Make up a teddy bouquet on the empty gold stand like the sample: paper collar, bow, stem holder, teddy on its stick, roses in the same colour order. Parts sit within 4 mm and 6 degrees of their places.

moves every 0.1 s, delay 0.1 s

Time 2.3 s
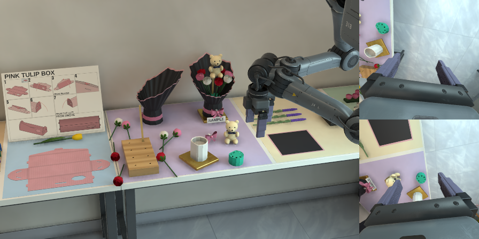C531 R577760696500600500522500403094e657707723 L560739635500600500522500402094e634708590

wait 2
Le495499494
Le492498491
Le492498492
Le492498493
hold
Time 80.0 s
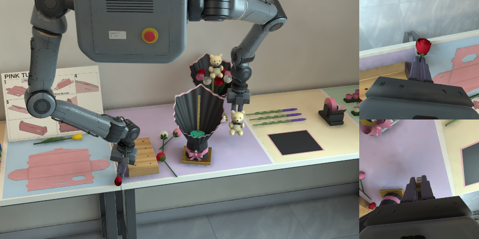C531 R558783735494600497600506498016e580655695 L437813665481598503402481509002e378711632

R506455474497502504500
R499454475498501504500e528470473
R493454475498501503500e523471475
R488454476
R483455478499501501500
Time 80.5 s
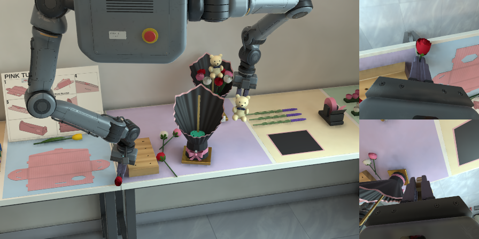C531 R557758721488599495599511495016e595639679 L437813665481598503402481509002e378711632

R476456480499502500500
R471459482500502499500
R466462485500501498500
R462465487500501497500
R456470489501502496500e488491526
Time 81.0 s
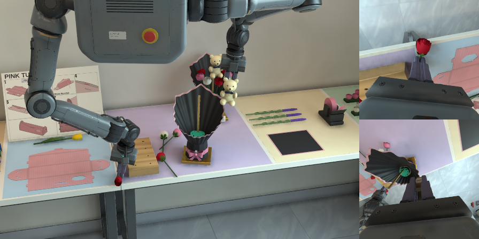C531 R540735712491599496599509493016e598632675 L437813665481598503402481509002e378711632

R454475491502502495500e480490538
R454482494502501495500e472492546
R458490497502502496500
R469499498502502497500
R481505499501501498500
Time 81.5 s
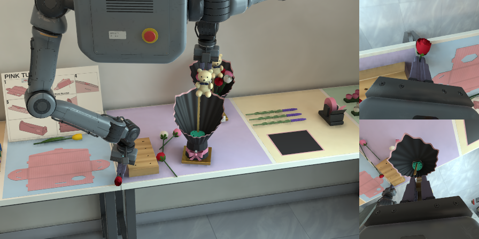C531 R517727709499600500599501489016e584630697 L437813665481598503402481509002e378711632

R491506500
R498505500
hold
hold
hold
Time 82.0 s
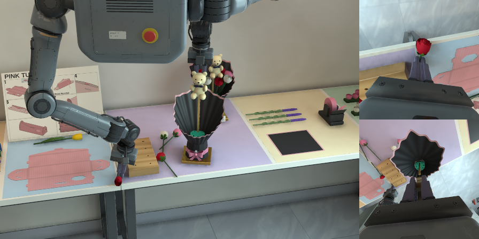C531 R515729709500600500599500489016e581631699 L437813665481598503402481509002e379711632

R501506502
R501513504499501500500
R501518502
R500520501
R500522500
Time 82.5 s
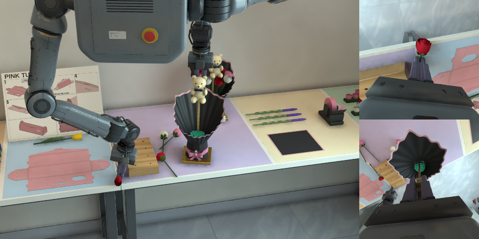C531 R515737710500600499599500488016e581635700 L437813665481598503402481509002e379711632

R500522501
R500520501
R500518500e495507503
R500514500
R500508501
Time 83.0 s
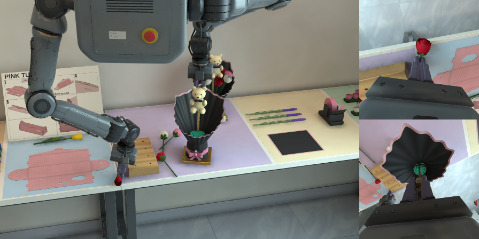C531 R515747711500600500599500488016e578641701 L437813665481598503402481509002e378711632

R500504500
hold
hold
R500500500500500500514
hold
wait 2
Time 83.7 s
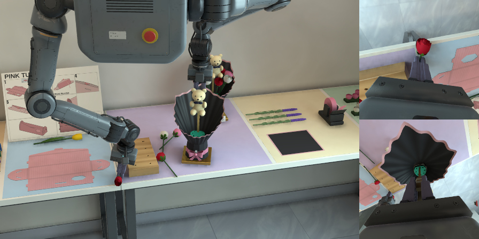C531 R515748711500600500599500488024e578641701 L437813665481598503402481509002e378711632

hold
hold
R500499500 L500499500
R500494500 L500494500
R500487500 L500487500500499500500
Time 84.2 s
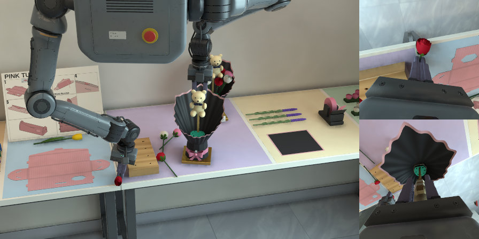C531 R515747711500600500599500488030e579641701 L437812665481598503402481509002e378711632

R499478500 L502478501502494498500
R498471499 L506472502504489495500
R492469495500502502500 L510470502506481492500
R485471490499505505518 L514469503508474489500
R476477482498508509500 L518471505509471486500
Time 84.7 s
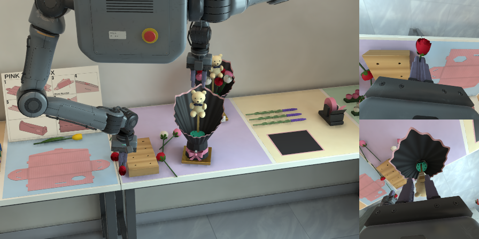C531 R512732708496600499599504485030e581634700 L441796666492599508402494480002e372709629

R468483476498511514500 L520473506509469484500
R466491469497513519500e518508479 L523473505507468483500e505493471
R468498465496514522500 L525473506506469482500e509492470
R475504465496513524500 L527474508504470481500e513491466
R481510466496511524500 L527475506502470480500e515489465
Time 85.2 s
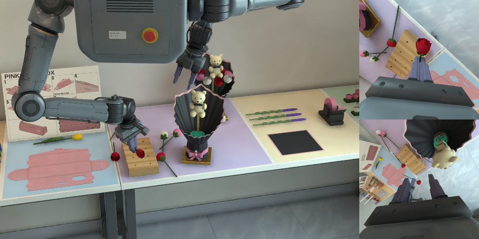C531 R494728692461592499585536461048e592640685 L454781670517596522434527430002e375704612

R488515469495510524500 L528475506501470479500e516488467
R493519472495509523500 L527474507499471479500e517488470
R498525474496508521500 L527474507497472478500e517488473
R499529477497507519500 L526474507497473477500e517487475
R500528482497505515500 L523477506496477480500e515488480
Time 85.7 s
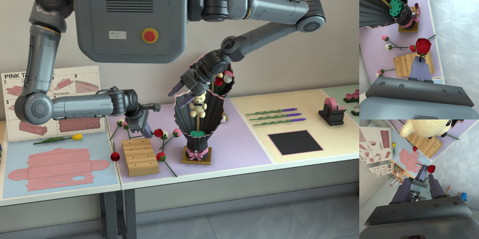C531 R490739677427569501557561445048e601648662 L469767673539585534496539408002e385698595

R501525487498503510500 L518480504496481483500e512491486
R501517493499502505500 L512487504497488489500
R500509496 L505494501498494494500
R500503500500501501500 L502498501
R500501500
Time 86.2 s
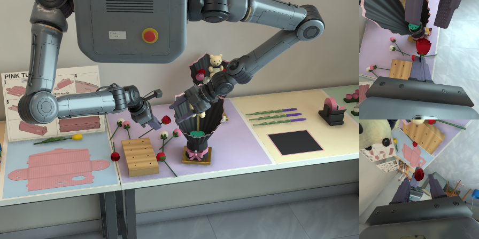C531 R490747673421561503548565442048e600652661 L475761674547579539522532408002e388695591

hold
hold
hold
R494504501500500499500
R488509501
R484512501
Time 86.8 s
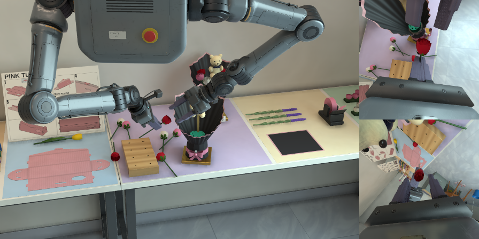C531 R488748673421561503549565442048e598655664 L475761674547579539521532408002e388695591

R484513500500500500495
R487510500
R492506500
R497502500
R500501500500500500495
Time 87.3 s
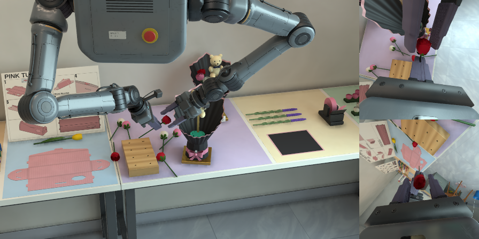C531 R482753673421561503549565442043e594661668 L475761674547579539521532408002e388695591

hold
R500500500500500500495
hold
R500500500500500500495
hold
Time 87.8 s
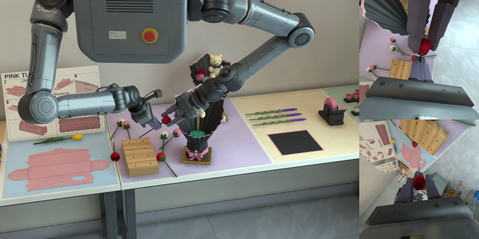C531 R482754673421561503549565442029e594661668 L475761674547579539521532408002e388695591

R500500500500500500497
hold
hold
hold
L500500500500500500516
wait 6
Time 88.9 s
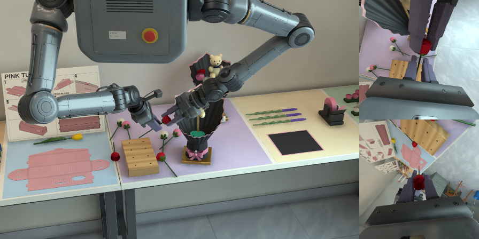C531 R482754673421561503549565442029e594661668 L475761674547579539521532408018e388695591

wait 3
R503498500499500499500 L499497499
R508495499497500499500 L495493497500501501500
R517492497493500497500 L489491496501506504500
R528489494488501493500 L481490499502512509500
R539486497483502490500 L473496506502518514504
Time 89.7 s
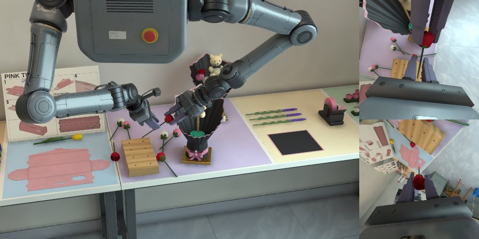C531 R487751672424565498551558437029e598654665 L471758673546581536514534407018e384694591

R547485501480502488500 L469505514501524517500
R550486508480503487500 L467512522501527518500
R550488516482504487500 L467517526501527516500
R549491523484505488500e503482500 L467522527499525515500
R546492528486506488500 L468525528498524514500
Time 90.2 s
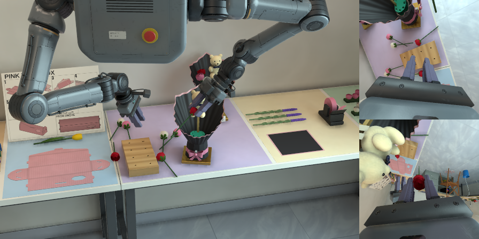C531 R513744676438576479554521419029e603640658 L454763684532592521460533414022e380702604

R542494533488506488500 L468527530497525512500
R539496537490507488500 L468530529496527511500
R533498542492508487500 L469533529496529511500
R526500546493510487500 L469536530495530511500
R515504547495511486500 L471537526494530510500
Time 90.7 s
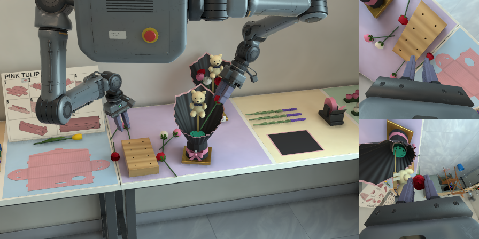C531 R535741696453583470543493410029e600638668 L437780700516599502417514446022e395711621

R502508546496512485500 L478538520493528508500
R491513537498512487500e481504538 L484536512494522506500
R484518526500510490500e483506529 L489530506497514504500
R484520513500507493500 L495522500498507502500
R487519503500504496500 L499512498499503500500
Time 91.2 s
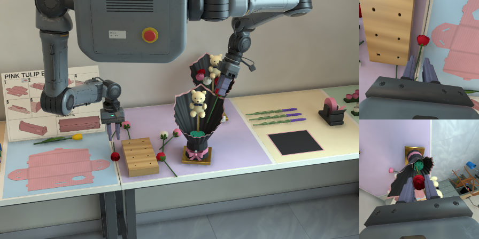C531 R533748715467591474521480404029e591642686 L427799708502599489401500483022e390714640

R493514499 L500505500
R497509498
R499504499
hold
hold
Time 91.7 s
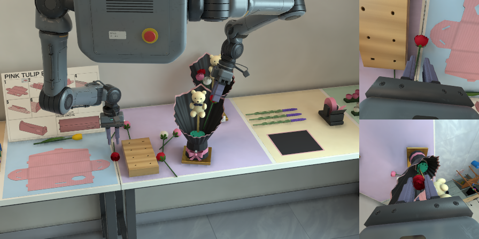C531 R530753715468592475518480404029e590645687 L427801708502599489401500484022e390714641

hold
R499503499 L502505499
R498506498 L503511499
R497510497 L501519498
R496513496 L500525497
R495514496 L500521498
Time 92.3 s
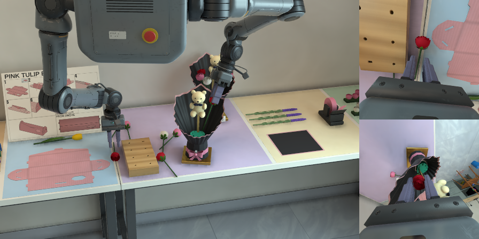C531 R529757714468591475518480404029e589647688 L427808707502599489401500484022e388713645

R495513496 L500514498500500500478
R496509498
R498505499 L500501500
hold
hold
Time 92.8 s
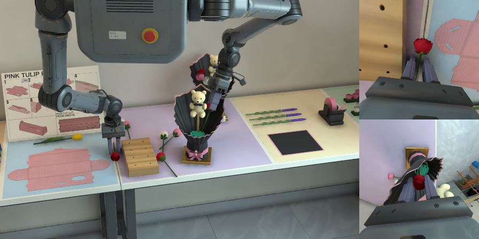C531 R527762713468591475518480404029e587650689 L427813707502599489401500484019e388713646

R500500500
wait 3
R500500500500500500510
R500500500500500500509
hold
hold
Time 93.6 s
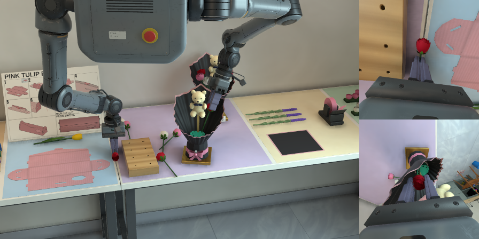C531 R527762713468591475518480404029e587650689 L427813707502599489401500484002e388713646

hold
hold
R501497500 L500497500
R503491501 L500492500
R505485499499501501500 L499485497501499499500
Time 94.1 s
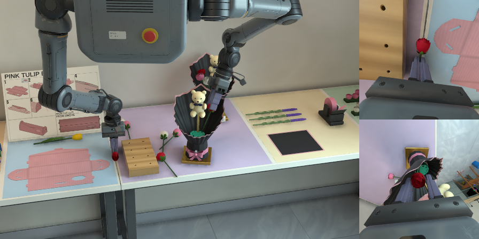C531 R528760713468591475518480404038e588649688 L427811707502599489401500484002e388713645

R505479492499504503500 L498477492503498498500e491498477
R505478478497509504510 L497473483506496496500
R503480464495513506500 L500473472509492492500
R501486454494517508500 L507472466511486489500
R498492449493519509500 L518471465511480488500
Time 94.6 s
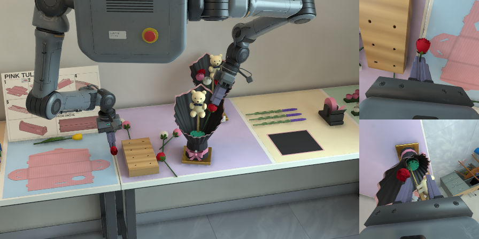C531 R529750699455586477501474403038e599643670 L428797696514599503405514472002e380709622

R493498450491520510500 L531471470510475486500
R486503454489520512500 L541471476509470485500
R476505460489518513500 L546471481506467484500
R464505468490516514500 L549472484503466484500
R456503475491513514500e496513506 L550473486500466483500e536485467
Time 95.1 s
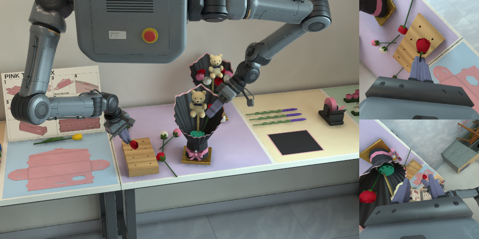C531 R518751675430569482476454415048e603644655 L450781682532590529443542430002e383699597

R452499480493510514500 L550473485498465482500e542482468
R453495487495507513500 L546472483496465482500
R460495489496505511500 L541471479495466481500
R471496493497504508500 L532473478495470483500
R483497496498502505500 L522476478495475486500e514475479
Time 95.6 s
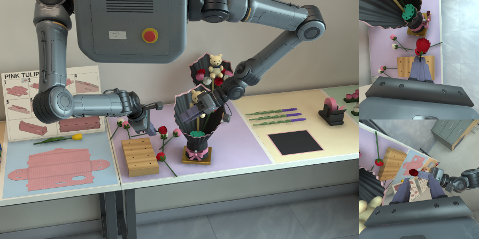C531 R495749668415550487477440423048e600653660 L473765672537581545512543411002e406684580

R493499499 L514482482496482489500e497487489
L506490489498490494500e492496496
L503496495499496497500e494500499
Le497501500
L500500500500500500500
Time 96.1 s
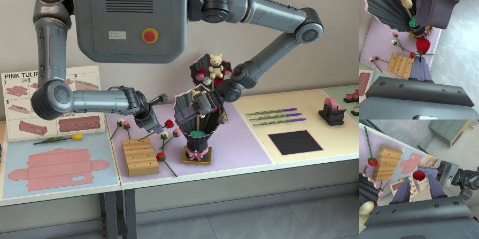C531 R493749667414549487478439424048e599654661 L477760666538579548533537413002e404681577

hold
hold
R494503500
R487507499501501500500
R482509498
R482510496500500500495
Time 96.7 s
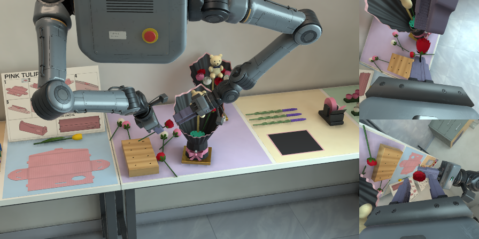C531 R490751667414549488477440423048e597658663 L477760666537579548533537413002e404681577

R486508498
R492505499
R497502500500500500495
hold
R500500500500500500495
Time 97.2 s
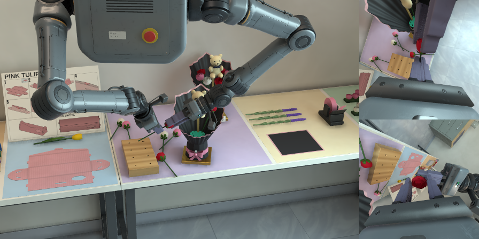C531 R484754666413548487477440423039e595662665 L477760666537579548533537413002e404681577

hold
R500500500500500500495
hold
R500500500500500500495
R500500500500500500505
hold
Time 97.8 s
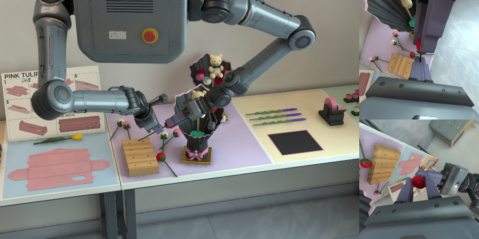C531 R484754666413548487478440423032e595662665 L477760666537579548533537413002e404681577

R500500500500500500505
hold
hold
R500500500500500500505 L500500500500500500515
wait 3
R500500500500500500505
R500500500500500500505
hold
hold
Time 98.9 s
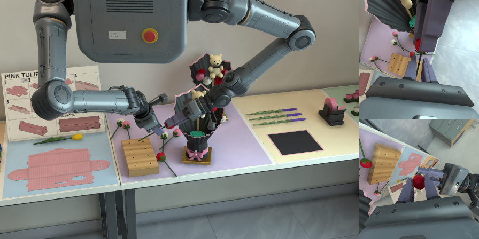C531 R484754666413548487478440423029e595662665 L477760666537579548533537413017e404681577

L499497499
L496493497500501501500e491500500
R501498500499500499500 L492491498500504504500e482507505
R503495501499500498500 L486491504501509508500e478516512
R504489503498498494500 L482495515502515513504e483522519
R502483505495496488500 L479501527502520517500e496526525
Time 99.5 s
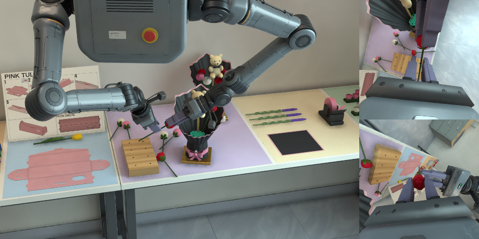C531 R485752666415551486476439424029e596660665 L472756667535582545521541411017e396687581

R502479511493495482500 L478507539501522518500
R502476516492495478500e492484531 L478513545500521517500
R503476521491495475500 L478516547500520515500
R506479528492495473500 L478518549500520514500
R508482536493496472500 L479519549499519514500
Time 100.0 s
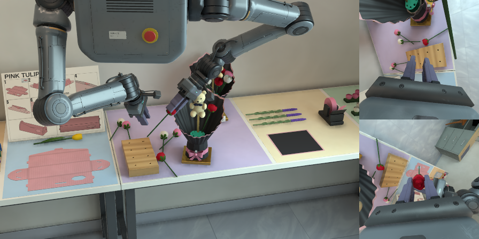C531 R487740675441575471459441430029e590651683 L460762690524590535471541414021e398704603

R512483543494497471500 L480520549498518513500
R514486547496498470500 L480522550498519511500
R514490550497499471500e445475553 L480523549498519511500
R513495551499501473500e442465547 L481523547497519511500
R514502551501502474500e438464540 L482524547497519510500
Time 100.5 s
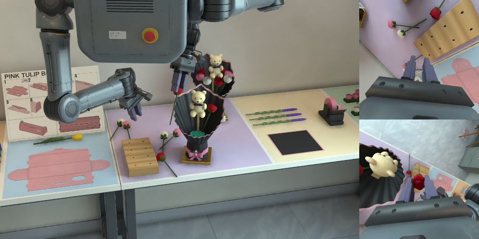C531 R494733699488592462435464433029e565637712 L449774717513596526434527430021e400713629

R512512546502503476500e438476529 L483525545496520510500
R509522537504504479500e441490522 L484527542496521510500
R506529526505504484500e454504513 L484529540496521510500e504500549
R505533513505503489500 L486531534495521509500e503499548
R505532502503501494500 L489531526495518507500
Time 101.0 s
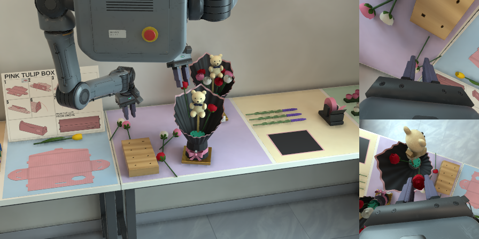C531 R500743720522592466422495437029e537635723 L440790742501599515408507461021e404713656

R504526497502501497500 L494528517497512504500
R503518496 L497521508499507502500
R502509496 L498512502
R501503498 L499505500
L500501501
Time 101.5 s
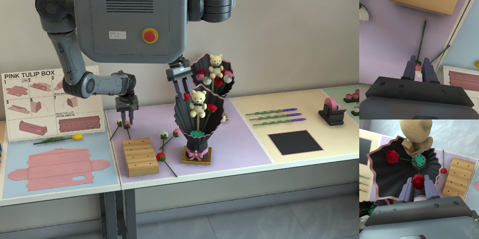C531 R502753718525591468422500438029e535640723 L438801748498599511403500477021e406711666

hold
hold
hold
R499502499 L501505500
R499505499 L501511500
R502510497 L501519501499500500500
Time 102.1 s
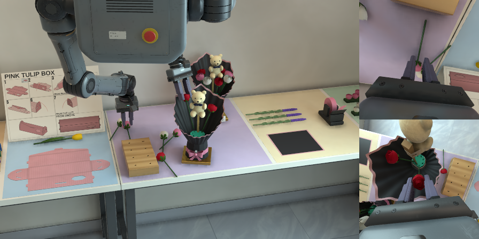C531 R502754718525591468422500438029e535641723 L438803748498599511403500477021e406710667

R504514495 L500525502
R504514495 L500521503
R504512496 L500513501500500500478
R503509497 L500506501
R502506498 L500502500
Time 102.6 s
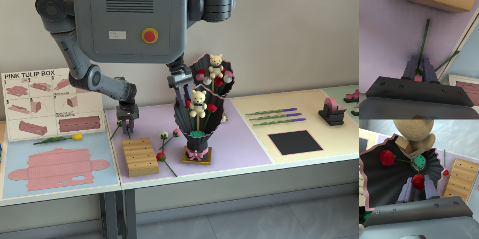C531 R504761716525591468422500438029e536646722 L438813749497599510403500476021e410707675

hold
hold
hold
hold
hold
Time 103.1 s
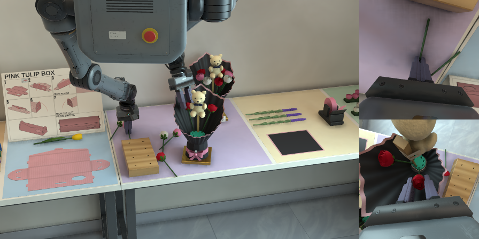C531 R504762715525591468422500438029e536646722 L438813749498599511403500477002e410707674

hold
R500500500500500500510
R500500500500500500509
hold
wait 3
R499497501 L500497500
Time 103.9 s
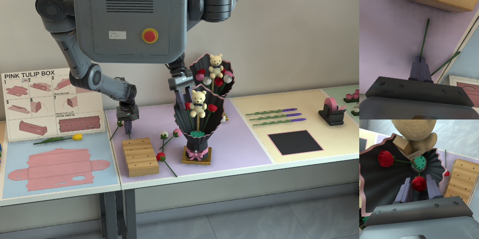C531 R504762715525591468422500438038e536646722 L438813749498599511403500477002e410707674

R497492502 L500491499
R491485502502500502500e502487502 L501481499501502500500
R484479501504501505500e509482501 L503469500501505499500
R476478495506502510510e520484498 L506459499502511498500
R469480487510504516500e532488494 L509453497504517497500
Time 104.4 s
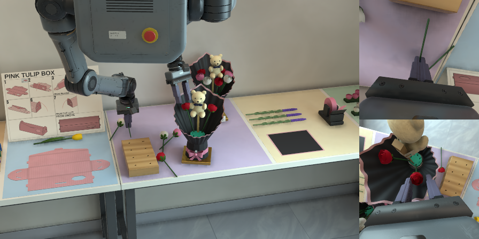C531 R497753716517595473421497439038e540640722 L439799749500599513401502485002e405711665

R468484478512506520500 L514454488505523495500
R471487472512507522500 L518458479507527492500
R477492467511507523500 L519467470509528491500
R483496463509507524500 L520478461510528490500
R490500461507506524500e556522460 L521487454511527489500
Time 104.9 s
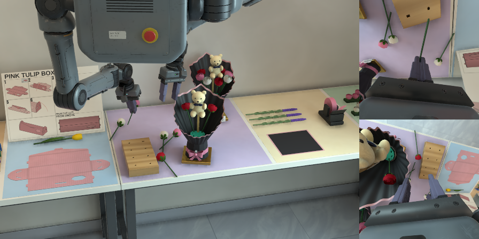C531 R482747700475597495419476447048e565644711 L448779736523595522407514535002e401714642

R494503461506506522500e555527451 L520495450512526489500e490496450
R496505463504505520500e552533440 L519500448513524489500
R497507465503504519500e543531437 L518501447513524490500
R498508469502503517500e531524444 L518500446514524491500
R498508474501502514500e520518456 L517497447516524491500
